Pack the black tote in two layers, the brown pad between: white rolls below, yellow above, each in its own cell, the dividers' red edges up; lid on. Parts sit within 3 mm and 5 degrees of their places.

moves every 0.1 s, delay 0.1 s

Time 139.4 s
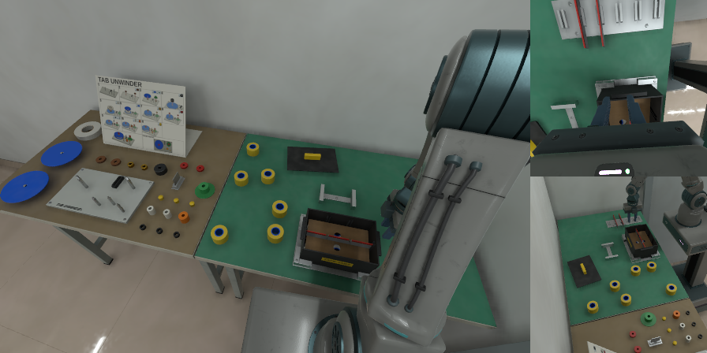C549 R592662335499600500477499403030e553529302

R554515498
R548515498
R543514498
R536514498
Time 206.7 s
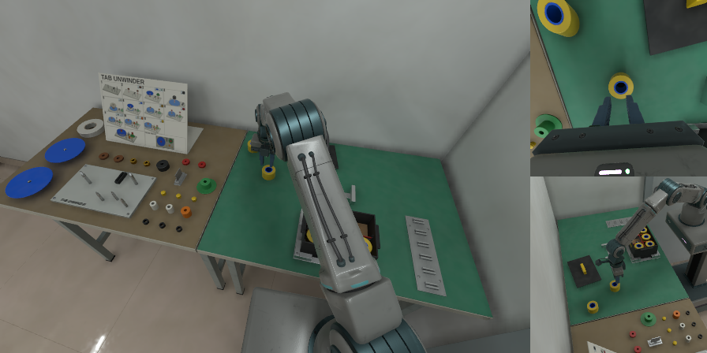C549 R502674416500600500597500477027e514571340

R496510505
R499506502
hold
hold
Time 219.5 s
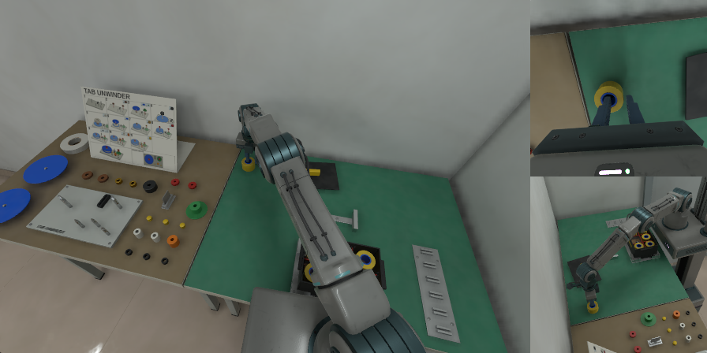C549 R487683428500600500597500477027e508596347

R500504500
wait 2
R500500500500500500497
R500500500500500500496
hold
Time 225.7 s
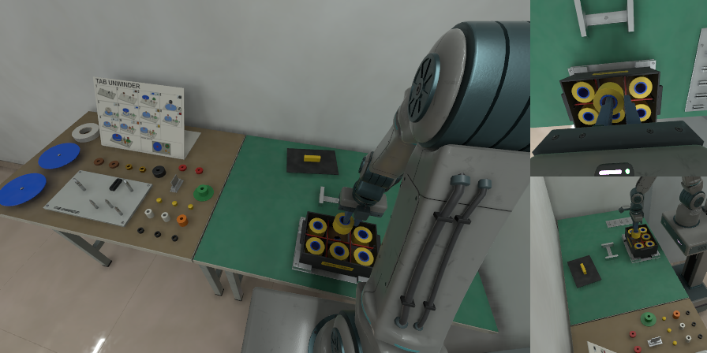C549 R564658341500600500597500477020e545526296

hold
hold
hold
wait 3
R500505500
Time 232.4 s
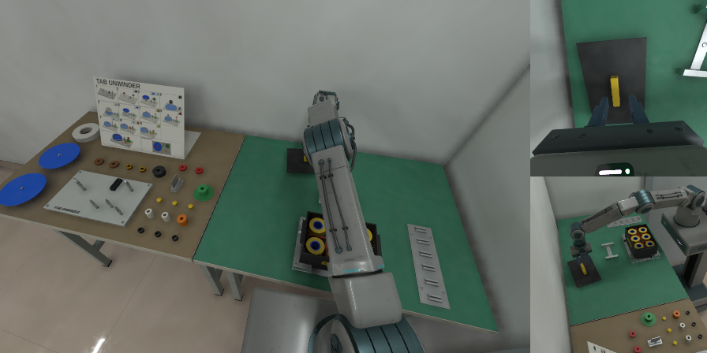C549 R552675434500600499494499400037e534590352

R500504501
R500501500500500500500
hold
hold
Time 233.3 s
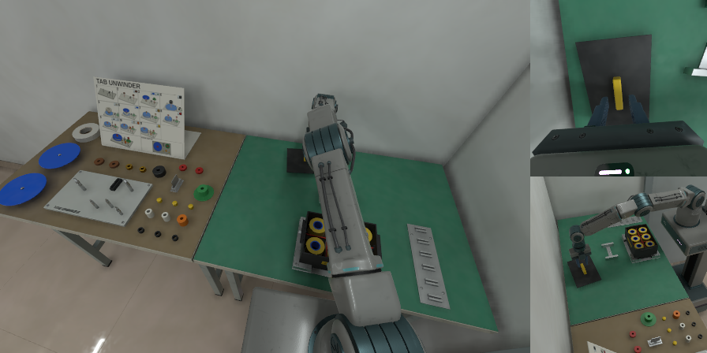C549 R552679436500600500493500400037e535595353

R500516500
R500517500
R500513500
R500506500
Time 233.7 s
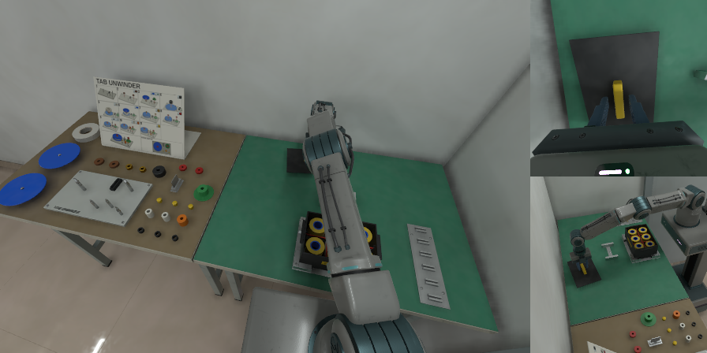C549 R552686436500600500494500400037e536599354

hold
hold
R500500500500500500464
hold
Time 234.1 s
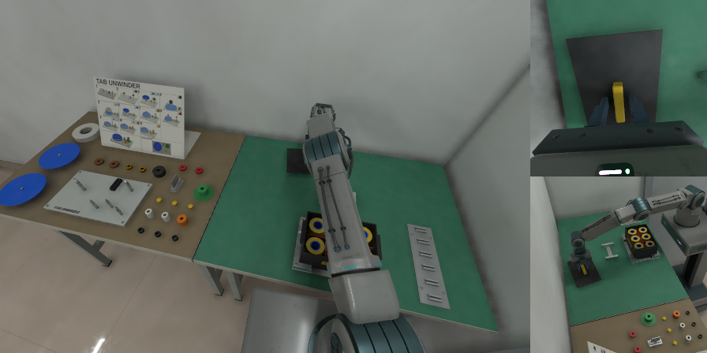C549 R552687436500600500494500400037e536600354

hold
hold
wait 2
R500490500
R500479500
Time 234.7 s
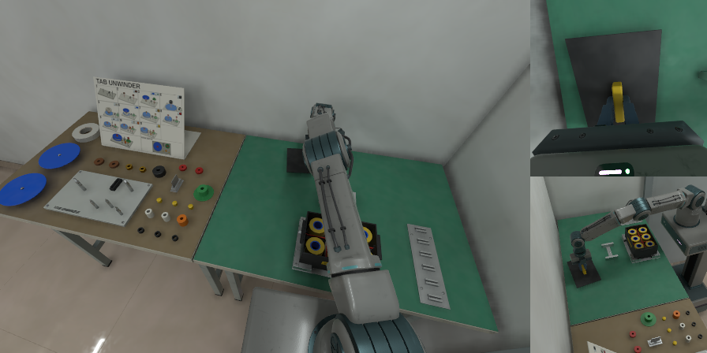C549 R552687436500600500494500400016e536600354

R500466500
R500458499
R500453499
R500453497500501500500
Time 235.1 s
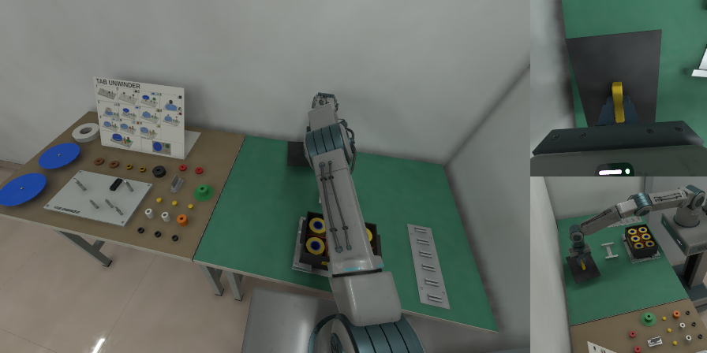C549 R552675436500600500494500400016e536592352

R501461485e488463486
R502472470500501500500
R502482459500502500500
R503489454500502500500
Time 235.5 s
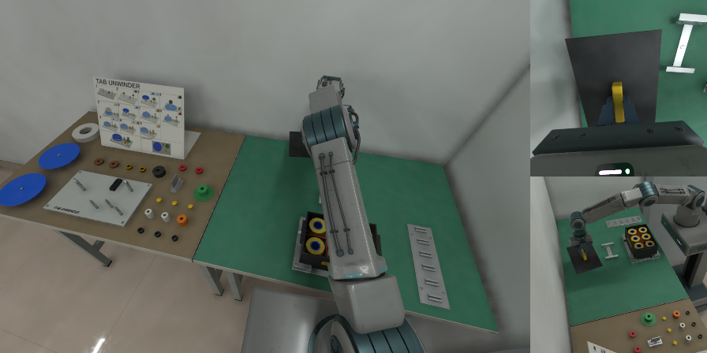C549 R552658429500600500492500400016e531576347

R503495453499502500500
R503497453499502500500
R503498453499502500500
R503498452500502500500
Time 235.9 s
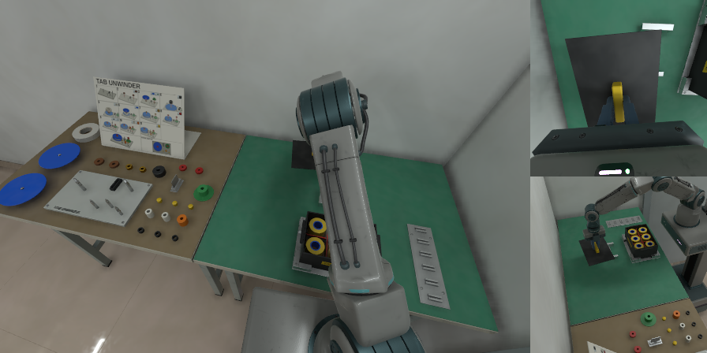C549 R553656409500600501489500401016e527557335

R503498452500502500500
R503498453499503500500
R503498453
R503498453499502500500
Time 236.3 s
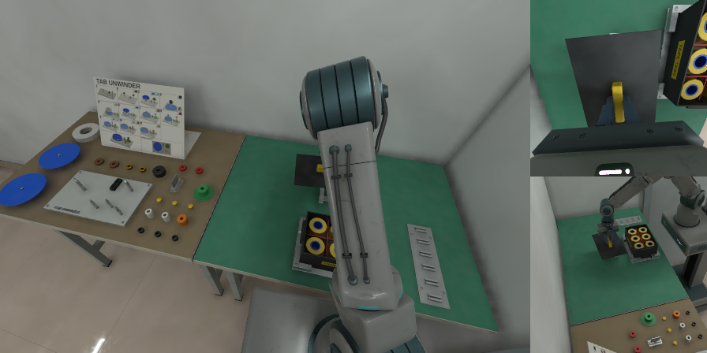C549 R555655388500600501485501401016e526545323

R503498453500502499500
R503498453500502500500
R503498453499502500500e502482472
R503499453499502500500
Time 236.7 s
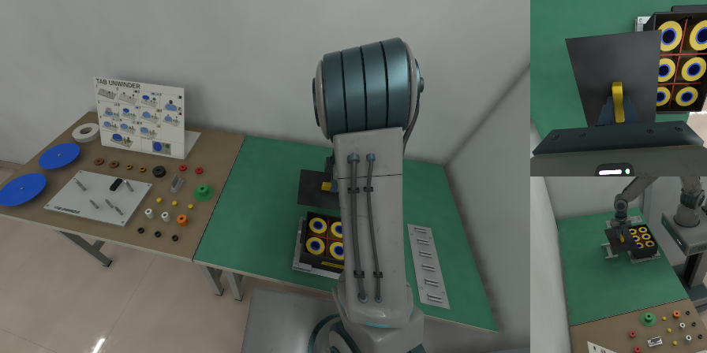C549 R556655368500600501483501401016e527535311

R502500453500502500500
R503502454500503500500
R503504458
R502507463499502500500
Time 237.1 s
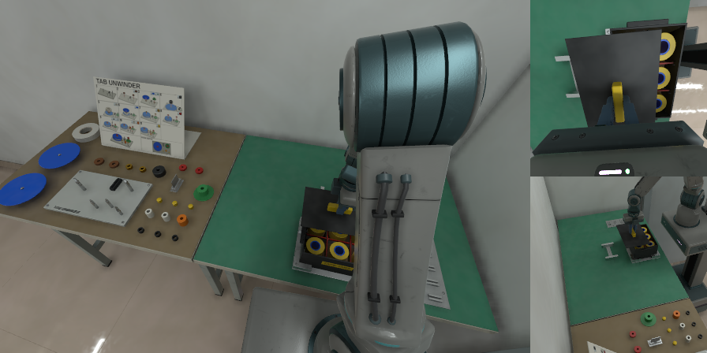C549 R557655347500600501479501402016e530528299

R502510471
R502512480
R501511489
R500509495
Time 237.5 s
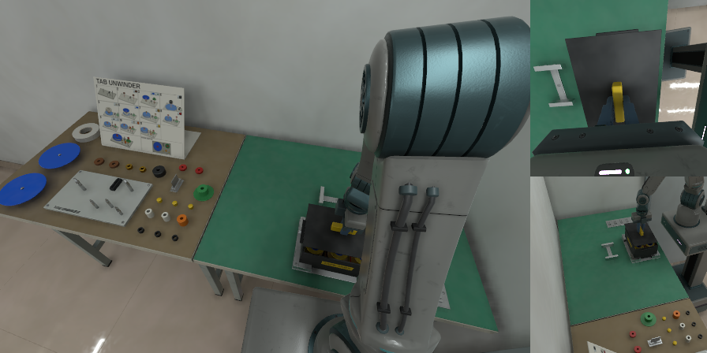C549 R557659335500600500478500403016e533526295

R500505498
hold
hold
hold
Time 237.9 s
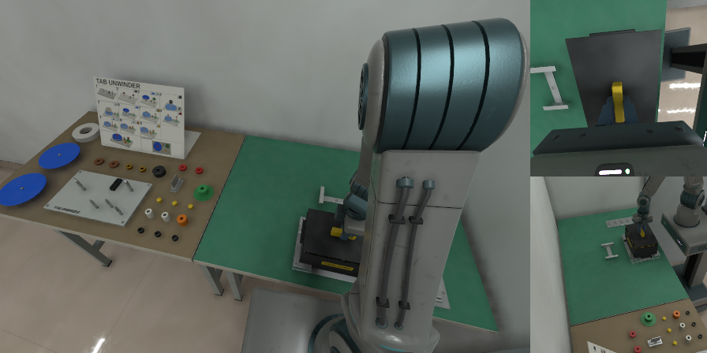C549 R558662333500600500478500403016e533527297

hold
R500501501
R501503501
R501505501
R500506501
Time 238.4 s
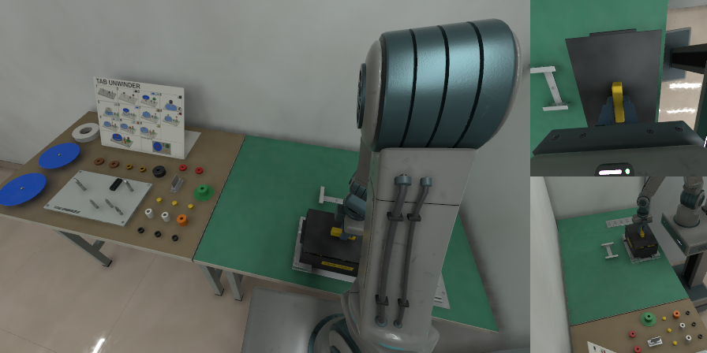C549 R558663333500600500478500403016e533527298

R500505500
R500504500
R500504499
R500503500
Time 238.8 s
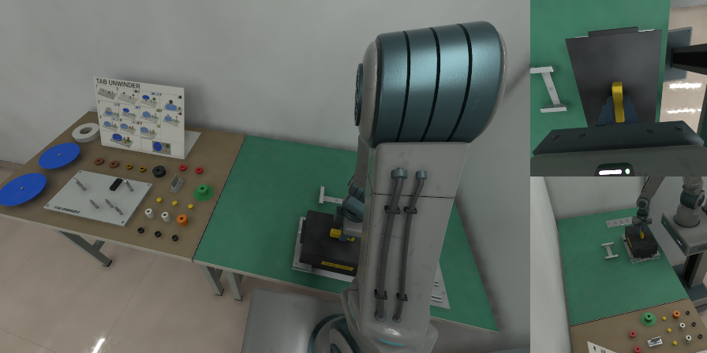C549 R558665334500600500478500403016e534528301

R500502500
hold
hold
R500500500
hold
hold
hold
R500499500
hold
hold
hold
R500500500500500500517
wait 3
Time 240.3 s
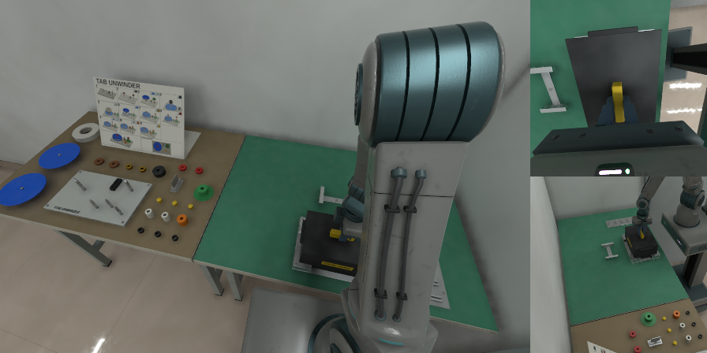C549 R558665333500600500478500403016e534529301

hold
hold
R500498500
R500491500
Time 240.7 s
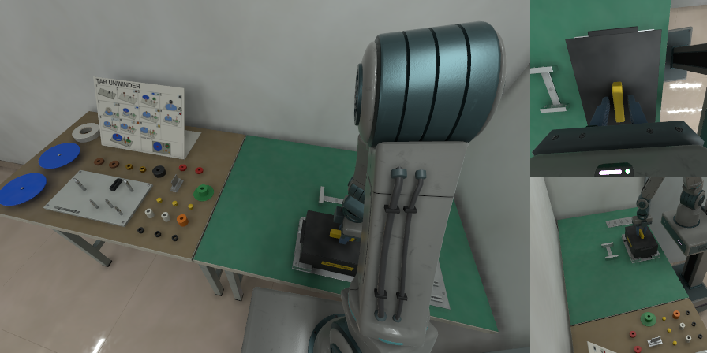C549 R558665334500600500478500403033e534528301

R500482500
R500471500
R500464500500501499528
R500463499
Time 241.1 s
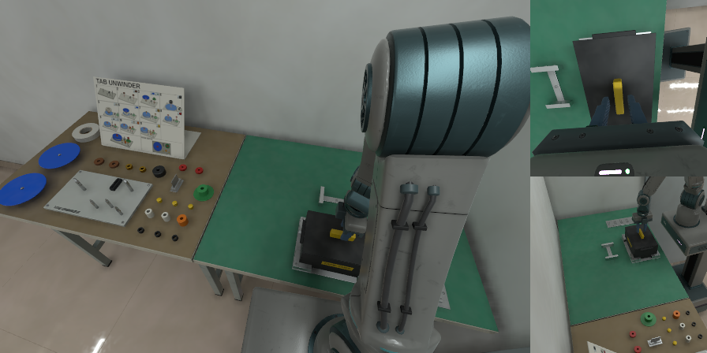C549 R558658334500600500478500403033e533525293

R500466499500500500500
R501472500
R501478500
R500485500
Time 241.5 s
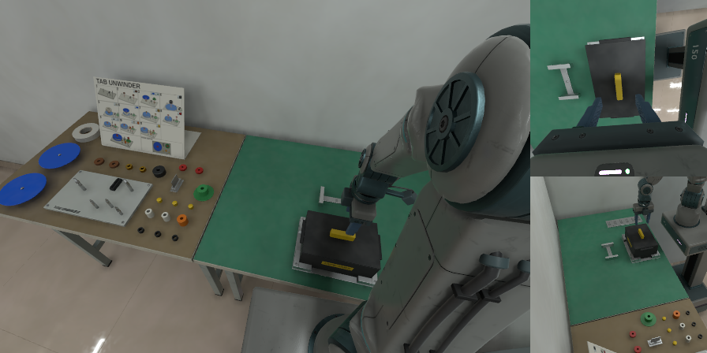C549 R558643333500600501477501403061e539520276

R499491500
R500496500
hold
hold
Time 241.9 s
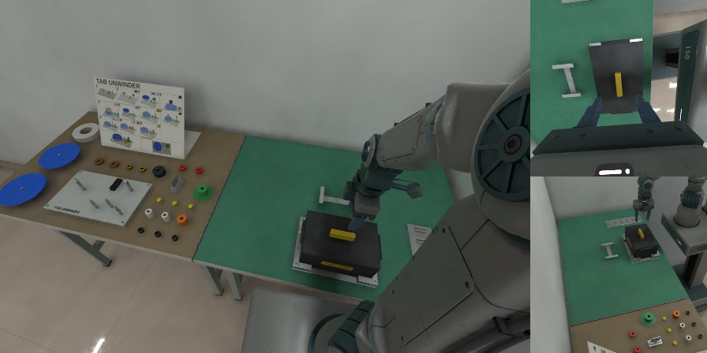C549 R558639333500600500477500403061e543519271

hold
hold
hold
hold
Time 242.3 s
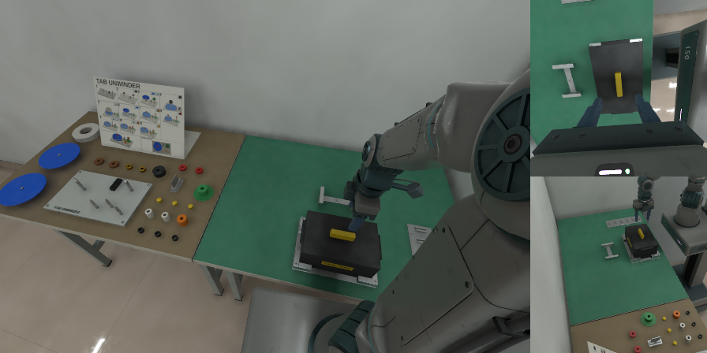C549 R558639333500600500477500403061e543519271

hold
hold
hold
hold
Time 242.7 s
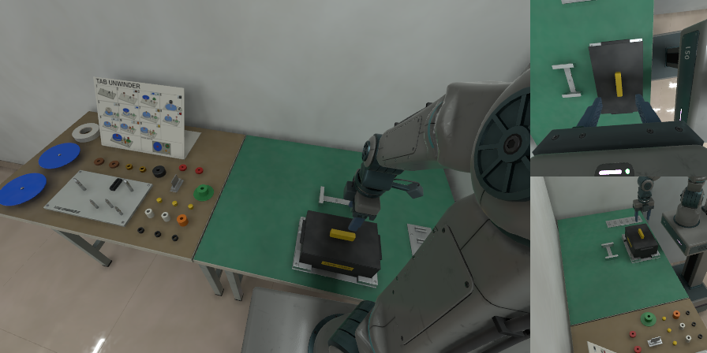C549 R558639333500600500477500403061e543519271

done
